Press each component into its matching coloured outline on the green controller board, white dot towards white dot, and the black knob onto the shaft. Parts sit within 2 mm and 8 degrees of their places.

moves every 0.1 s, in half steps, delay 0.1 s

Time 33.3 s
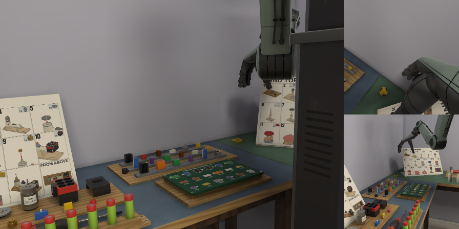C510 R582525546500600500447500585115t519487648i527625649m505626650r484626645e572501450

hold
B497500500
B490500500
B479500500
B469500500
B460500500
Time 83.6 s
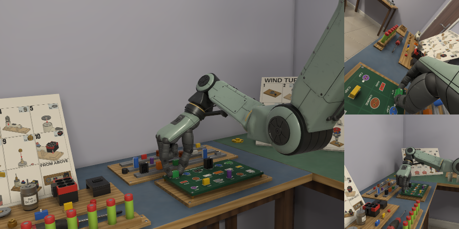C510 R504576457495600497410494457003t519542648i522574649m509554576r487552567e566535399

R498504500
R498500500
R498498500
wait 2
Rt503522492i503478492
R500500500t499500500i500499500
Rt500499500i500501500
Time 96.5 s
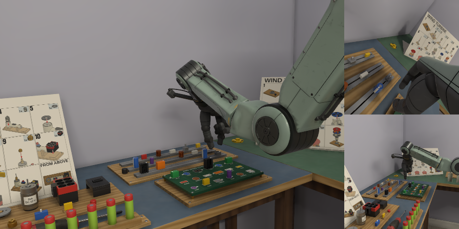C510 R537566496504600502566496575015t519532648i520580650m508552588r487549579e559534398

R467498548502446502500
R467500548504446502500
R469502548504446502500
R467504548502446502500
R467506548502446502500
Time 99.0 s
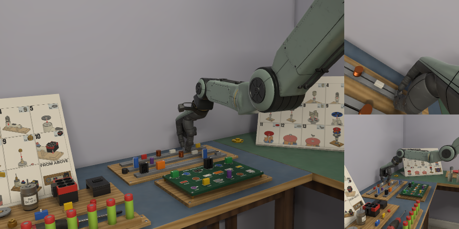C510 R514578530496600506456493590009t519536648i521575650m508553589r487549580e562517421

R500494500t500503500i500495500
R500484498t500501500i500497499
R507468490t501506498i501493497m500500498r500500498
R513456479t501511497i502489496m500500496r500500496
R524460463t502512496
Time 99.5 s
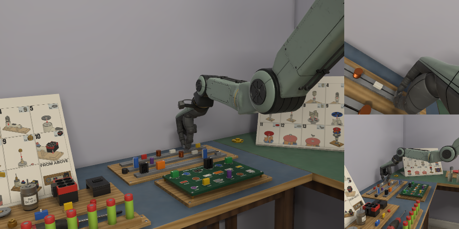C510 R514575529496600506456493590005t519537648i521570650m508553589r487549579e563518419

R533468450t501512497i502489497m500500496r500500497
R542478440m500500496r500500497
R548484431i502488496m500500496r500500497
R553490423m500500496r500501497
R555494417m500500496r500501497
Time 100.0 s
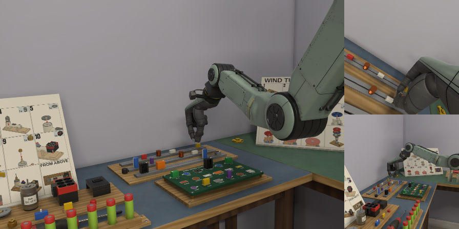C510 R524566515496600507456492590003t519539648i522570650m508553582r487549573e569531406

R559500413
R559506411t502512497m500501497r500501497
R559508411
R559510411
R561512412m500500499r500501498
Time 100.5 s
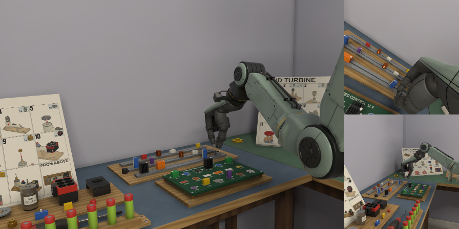C510 R539566491496600507457492590004t520539648i522569650m508554577r487550569e579544385

R559516411
R557518415
R551520425
R540520440
R524522463
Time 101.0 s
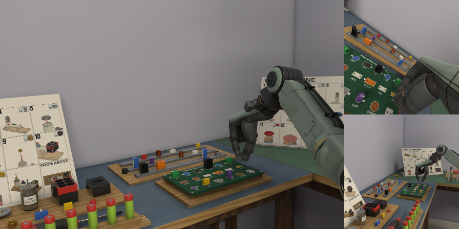C510 R555570468496600507456492590004t520539648i522569650m509554576r487551567e586550361

R511520483
R506512494
R502504498
hold
hold
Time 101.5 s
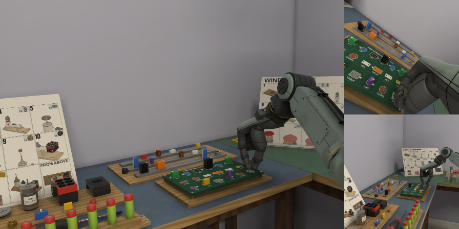C510 R559573463496600506456493590004t520539648i522569650m509554576r487551567e587550355

R498500504496500496500
R498500506494502494500
R498502504
R500504500
R500506498
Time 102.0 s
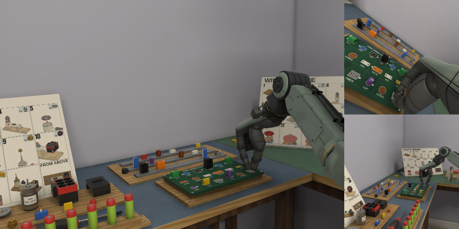C510 R558574463499600503457497590004t520539648i522569650m509554576r487551567e587550357

R500506500
R500506500
R500506500
hold
hold
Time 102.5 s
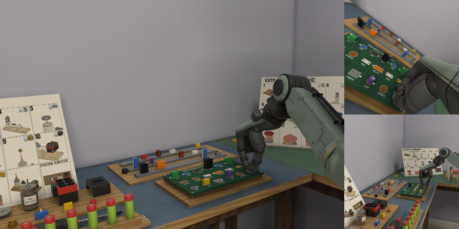C510 R558575463499600503457496590004t520539648i522569650m509554576r487551567e587550357

hold
Rt501506498i500495498
Rt500501500i500499500
R500500500t500499500i500501500
Rt500499500
Rt500499500
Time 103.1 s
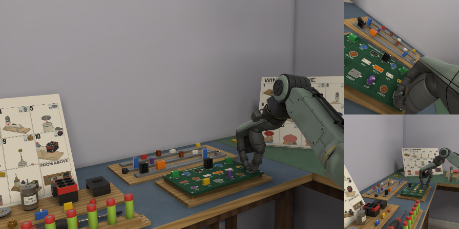C510 R558575463499600503457496590006t519537649i522571650m509554576r487551567e587550357

Rt500499500i500501500
Rt501496500i500504500
Ri500504500
Rt500498500i499505500m500499503r500499504
Rm500500505r500498506
Rt499501500m500497506r500499506
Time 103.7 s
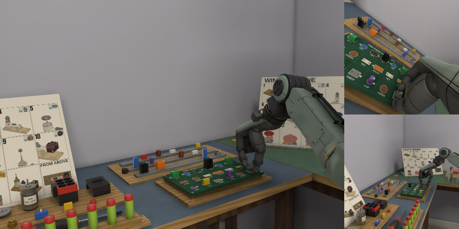C510 R558575463499600503457496590012t520533649i522575650m509554576r487551567e587550357

Rm499499508r500499507
R500494500502502502500t500501500m499501505r500499506
R500484498508506506500m500501505r500499505
R502482496508506506500t500503500i500496500m500500504
Rt500505500i500495500
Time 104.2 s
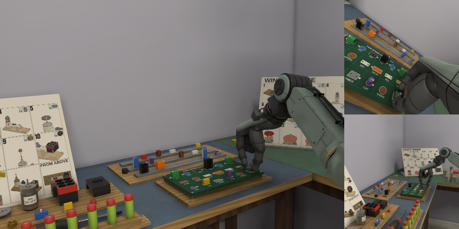C510 R558574463497600506459493591012t519534649i521578650m508553586r487549578e587550355

Ri500495500
Rt500504500i501495500
R500500500t500504500
Rt500503499i500496499
Rt501512496i502487495m500500497r500500498
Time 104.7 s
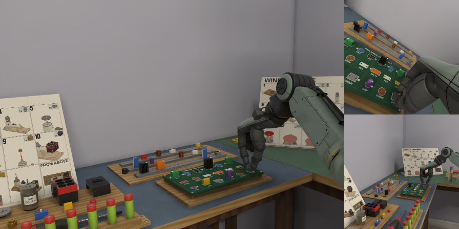C510 R558573463496600507460492591002t520540649i522570650m508552589r487549579e587550354

Rt500501500i500501500m500500501r500500501
Rt500504499i500496499m500500499r500500499
R500502498t501512496i502488496m500500497r500500497
Rt502518493i503481492
R500502500t502515495i503486494m500500496r500500496
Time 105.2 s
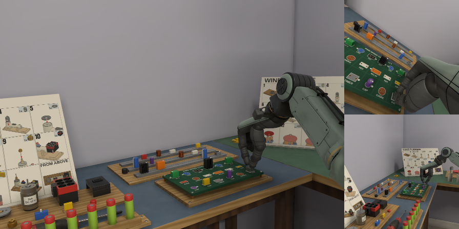C510 R559573463496600507460492591000t520545647i522565649m508552587r487549578e587550354

R500506500t502512496i502488495m500500496r500500497
R500510500t502510497i502490497m500500496r500500497
R500516500t502509497i501492497m500500496r500501497
R500524500500500500500t502507498i501493498m500500496r500501497
R500528500t501506499i500495498m500500496r500501497
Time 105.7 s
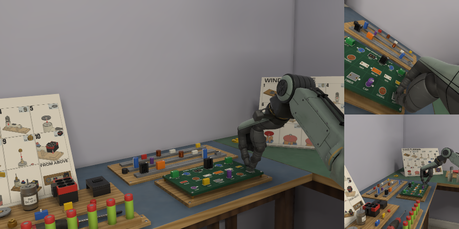C510 R558574463495600508460491591000t519546647i523565649m508552581r487549572e587550353

R500534500t501505499m500501497r500501497
R500536500
Rt501506499i501494498m500501499r500501498
Rt501507498i501491497r500501499
Rt502509497i502489496
hold
R502528502t502511497i502488496
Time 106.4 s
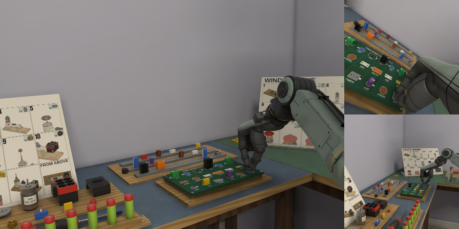C510 R558574462495599509460490591000t519546647i522565649m508554576r487551568e587550353

R502518502t502514496i502486495
R500506500t502515496i503484494
R500494500t502514496i503486495
R500480502t501507498i501493497
R500468506t500500499i499500500
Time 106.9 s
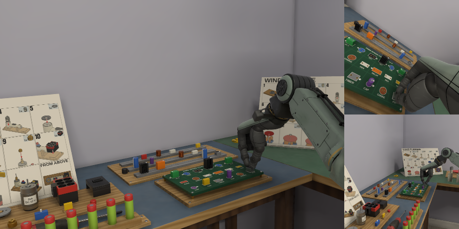C510 R558573462496600507460492591000t519546647i524564649m508554576r487551567e587550353

R495456522t500500499i499501500
R485456545t500496500i499507501m500500502r500499502
R476468569t500491501i498510501m500497505r500499506
R469484588498498500500t500490502i498511501m500499508r500497508
R466498598m500500505r500498508
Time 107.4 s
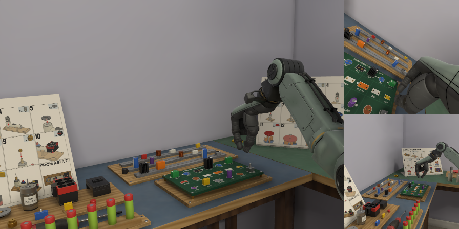C510 R555564474496600507460492591002t519540647i522571649m508552580r487550572e585549366

R466508598500498498500i499504500m500500503r500499506
R466518596i500502500m500500503
R466524596502498500500t500499500
R469530588502498500500m500500503
R473530575m500500503
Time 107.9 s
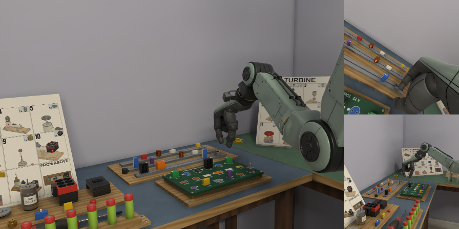C510 R546567499497600506458493591010t519535649i521577650m508552586r487548579e580541391

R483528553502500500500
R490524529m500501502
R495518512
hold
hold
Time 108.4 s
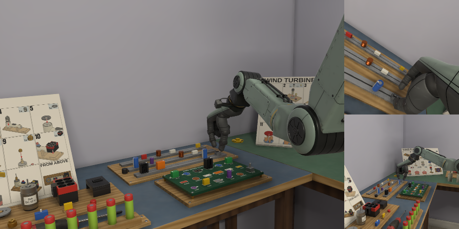C510 R542574512497600505458494590011t519535648i521578650m508553589r487548579e577536401

hold
R500512500
R500522500502498502500t500501500i500499500
R500522500t500504500i500496500
R500516500500500500500
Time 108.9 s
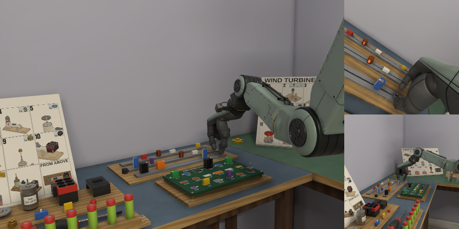C510 R542577512496600507457492590010t519535648i521577650m508553590r487548579e578537400

R500508500t500504500i500496500
Rt500504500i500496500
Ri501496500
Rt500504500i501495500
R500492500t500501499i500498499
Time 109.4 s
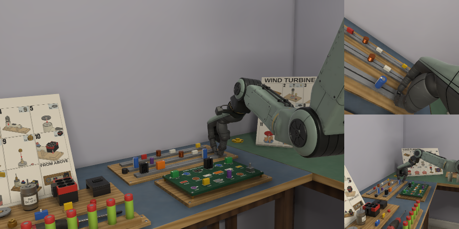C510 R542578512496600507457492590002t520541649i521571650m508553590r487548579e578537400

R500484496t501506498i501494498m500500498r500500499
R497472484t501511496i501490496m500499496r500500496
R496464468t501512496i502489496
R493462444m500500496r500500496
R489468421t501511497m500500496r500500497
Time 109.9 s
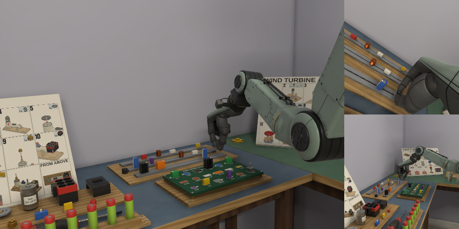C510 R541572507496600507457492590000t520542648i522570650m508552586r487548575e578538397

R488472407m500500496r500500497
R488478401m500500496r500501497
R488486399
R486490397m500500496r500501497
R486494397
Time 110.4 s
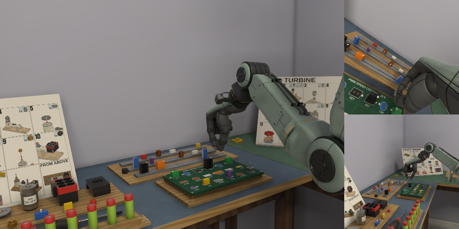C510 R538565483496600508457491590000t520542648i522570649m508553580r487549571e579546378

R486500397m500501497r500501498
R486508399
R486516403r500502498
R489528419
R494536440
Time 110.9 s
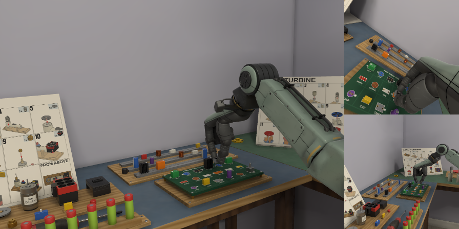C510 R534567453496600507457492590001t520542648i522570649m508554576r487551568e585550356

R496534466
R499526488
R500516498
hold
R500500500
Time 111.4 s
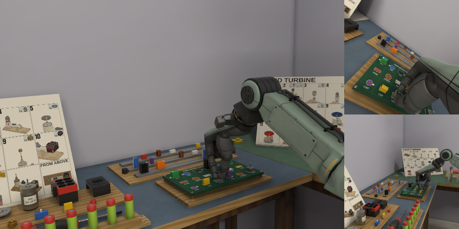C510 R533573447496600507457492590001t520542648i522570649m508554576r487552567e589550347

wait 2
R500504502498500500500
R500506502496502502500
R500506502
R500506500498500500500
R500506500
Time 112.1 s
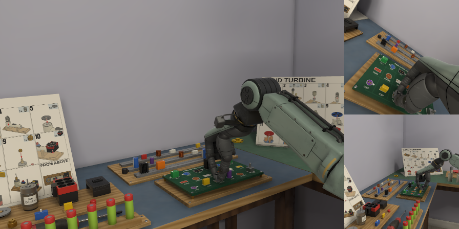C510 R533574447495600505458494590001t520542648i522570649m508554576r487552567e589550347

R500506500
hold
hold
hold
Rt501506499i501495499
Rt500501500i500499500
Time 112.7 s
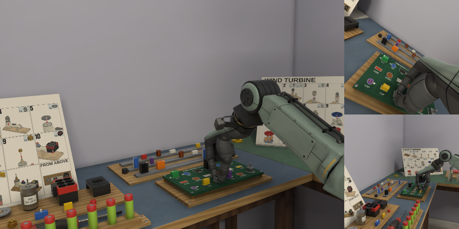C510 R533576447496600504458494590001t520542648i522570649m508554576r487552567e589550347

Rt500499500i500501500
hold
Rt500499499i500501499
Rt500499500
Rt500498500i499502500
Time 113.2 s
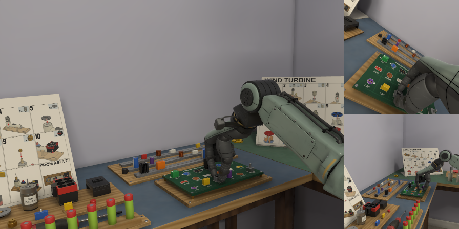C510 R533576447496600504458494590004t519540648i522572649m508554576r487552567e589550347

hold
Rt500498500i499502500m500500502r500498504
Ri500502500m500497505r500497507
R500490500502506500500t500498500m500499508r500497508
R502476498506520502500i500501501m500500505r500499506
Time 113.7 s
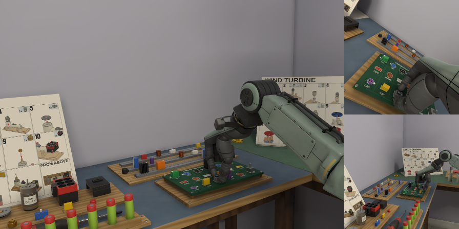C510 R533575447496600504458494591007t519537648i521575649m508552580r487549572e589550347

R504474494506522502500t500503501i500499501m499501508r500500506
R507486490i500496500r500500504
R507498488502502500500t500505500i500494500
R507502490t500506500i500495500
R504502492t500506500i500495500
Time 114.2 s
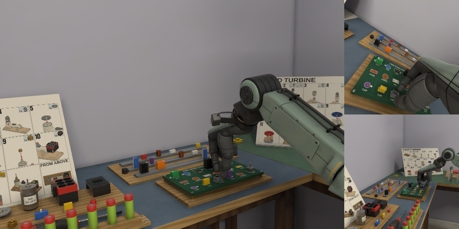C510 R535572445495600508469490594002t519541649i521571650m508552589r487548580e591550345

Rt500505500i501494500
Rt500505500i501494500
R500502500t500502500
R500506500t501506498i501495498m500500499r500500499
R500512500t501511497i501490497m500500496r500500497
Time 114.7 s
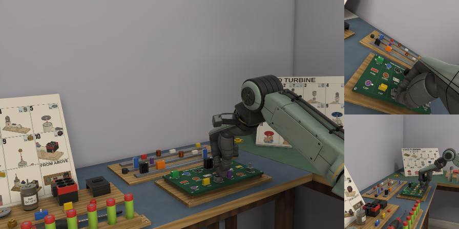C510 R535572444495600509468490594000t519547649i522564651m508552589r487548580e591550343

R502516498t501510497i501491497r500500496
R502524498t500504499i500496499m501500496r500500496
R502530498i501496499m501500496r500500497
R504536496i501497499r500501497
R504538496m500500498
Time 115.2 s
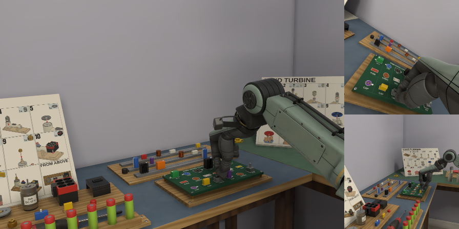C510 R535573445493599511469488594000t519547649i523562650m508553583r487549574e592550342

R502538496
Ri500498499
Rt500504498
hold
R502532496i501499500
R502522496
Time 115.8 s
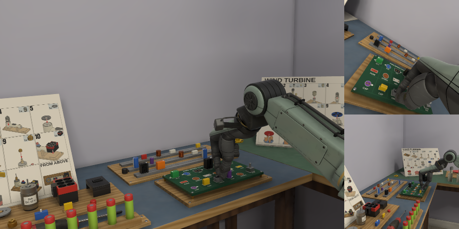C510 R535573445493599511469487594000t519547648i523562650m508553582r487550573e592550342

R500510496
R498496498
R494488504496502498500t500501499i500500499m500500501r500500501
R485482513498506498500t500492500i498509501m500500504r500499503
R477486521498514498500t500482501i497519501m500500507r500499506
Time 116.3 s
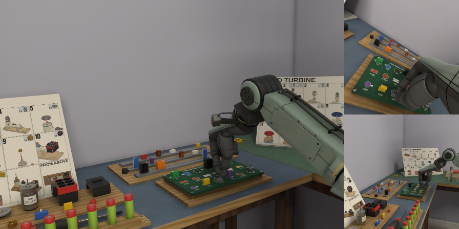C510 R534571445495600508470490595000t519547648i523564650m508552582r487549573e591550344

R468492526498524500500t500480501i497520500r500499506
R460494532498534500500t500487500
R456494537500542498500
R454494539500546498500
R451496541498548500500
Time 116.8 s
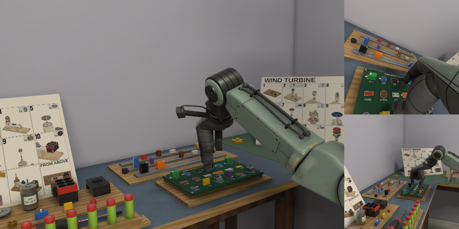C510 R524569454498600508499492600022t519527648i520585650m508553589r487548580e582550357

R451498541498550500500
R452498539498550498500t500501500
R452498539500550500500
R452498539500550500500
R456500537498548500500
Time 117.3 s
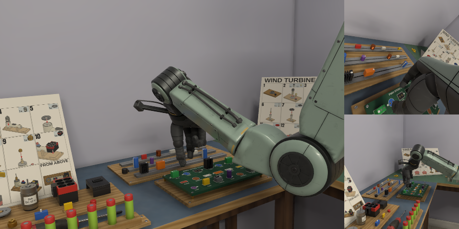C510 R511568465502600507546493589022t519528648i520585650m508553589r487548580e561544375

R458500538498544500500
R460500536498542500500
R462500532500538500500
R464502530500534502500
R468504528500532502500
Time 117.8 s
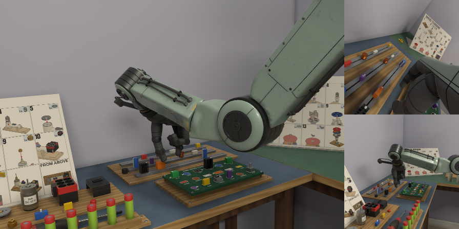C510 R500569474504600504578494563022t519528648i520585650m508553589r487548580e541529391

R470504528498528500500
R472506524498522500500
R479510517500512502500
R487512509500504502500
R496508504
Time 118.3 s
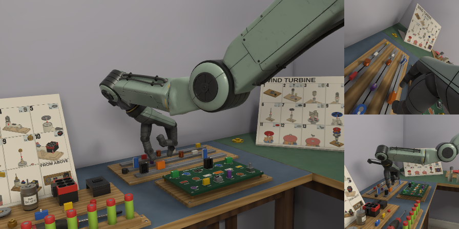C510 R493571480505600502589495546022t519528648i520585650m508553589r487548580e529512403

hold
R500502500
hold
hold
R500512500
R500522500t500501500i500498500
